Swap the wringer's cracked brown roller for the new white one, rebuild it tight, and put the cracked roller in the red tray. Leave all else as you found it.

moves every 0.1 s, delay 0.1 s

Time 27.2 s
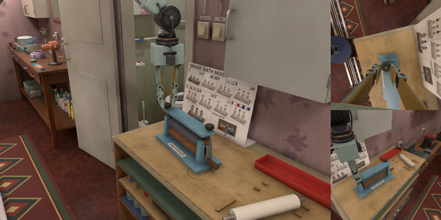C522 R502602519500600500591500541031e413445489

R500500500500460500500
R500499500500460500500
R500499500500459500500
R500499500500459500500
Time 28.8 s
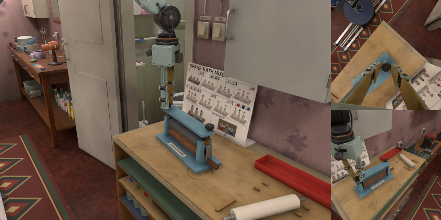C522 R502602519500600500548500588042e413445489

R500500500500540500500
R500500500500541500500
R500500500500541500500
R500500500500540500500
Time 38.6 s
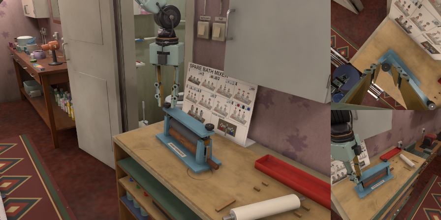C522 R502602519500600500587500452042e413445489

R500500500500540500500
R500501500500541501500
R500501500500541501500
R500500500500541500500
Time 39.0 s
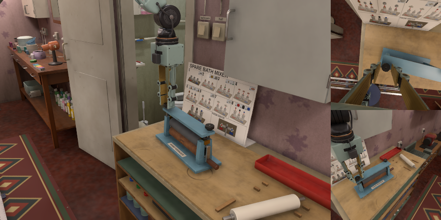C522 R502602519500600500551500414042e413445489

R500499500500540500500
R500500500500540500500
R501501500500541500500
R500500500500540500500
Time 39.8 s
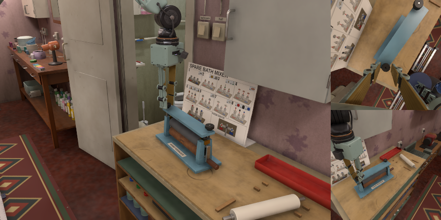C522 R502602519500600500437500422042e413445489

R500500500500541500500
R500500500500540500500
R500500500500540500500
R500501500500540500500
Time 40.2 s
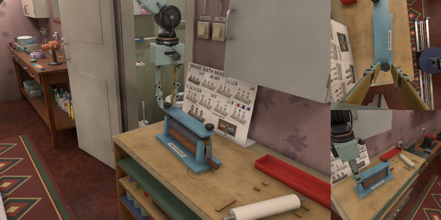C522 R502602519500600500402500479042e413445489

R500500500500541500500
R500500500500541500500
R500500500500540500500
R500500500500536500500
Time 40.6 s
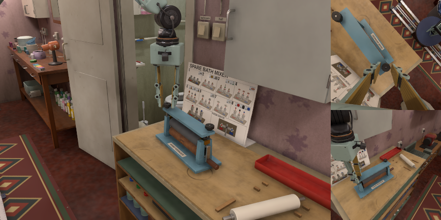C522 R502602519500600500405500533042e413445489

R500500500500522500500
hold
hold
R500500500500499500460
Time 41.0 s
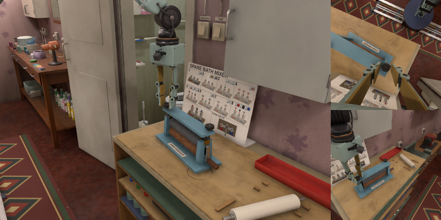C522 R502602519500600500422500563042e413445489

R500500500500500500460
R500500500500500500460
R500500500500500500469
hold
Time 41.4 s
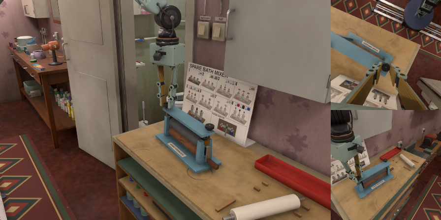C522 R502602519500600500422500563030e413445489

R500500500500489500500
R500500500500473500500
R500500500500462500500
R500500500500460500500
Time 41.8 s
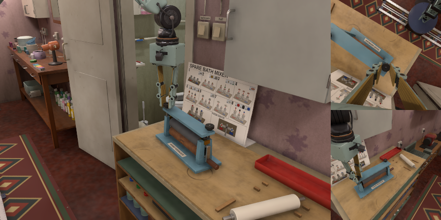C522 R502602519500600500409500540030e413445489

R500500500500460500500
R500500500500459500500
R500500500500459500500
R500500500500460500500
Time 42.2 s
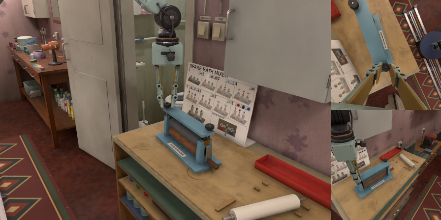C522 R502602519500600500401500488030e413445489

R500500500500460500500
R500500500500460500500
R500500500500459500500
R500500500500459500500
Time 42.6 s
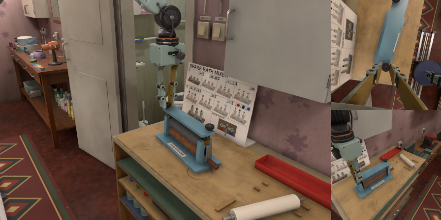C522 R502602519500600500425500434030e413445489

R500500500500460500500
R500500500500460500500
R500500500500459500500
R500500500500459500500
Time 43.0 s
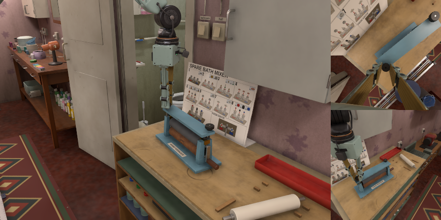C522 R502602519500600500476500403030e413445489

R500500500500460500500
R500500500500460500500
R500500500500459500500
R500500500500460500500
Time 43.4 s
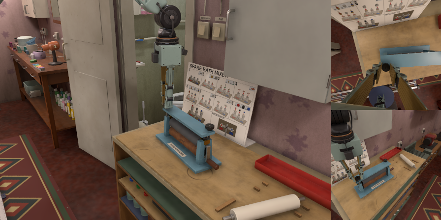C522 R502602519500600500543500410030e413445489

R500500500500460500500
R500500500500460500500
R500499500500459500500
R500499500500459500500
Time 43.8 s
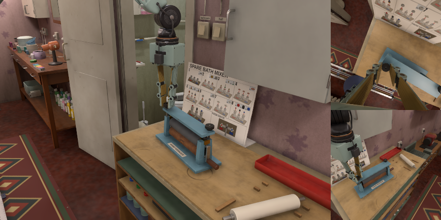C522 R502602519500600500583500444030e413445489

R500499500500460500500
R500499500500460500500
R500499500500460500500
R500499500500459500500
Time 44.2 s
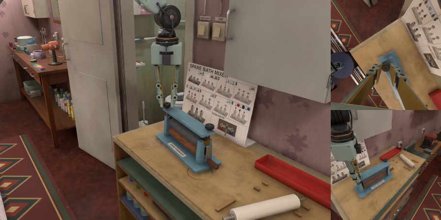C522 R502602519500600500600500509030e413445489

R500499500500459500500
R500499500500460500500
R500498500500460500500
R500498500500459500500
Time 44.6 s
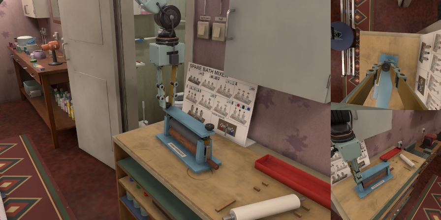C522 R502602519500600500581500558030e413445489

R500498500500459500500
R500500500500461500500
R500501500500473500500
R500500500
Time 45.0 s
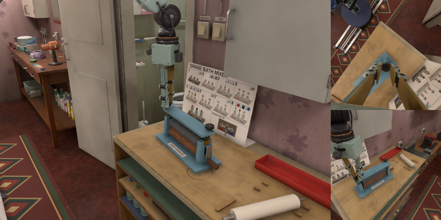C522 R502601519500600500529500596030e413445489

hold
R500500500500500500500
hold
R500499500
R500492500500501500500
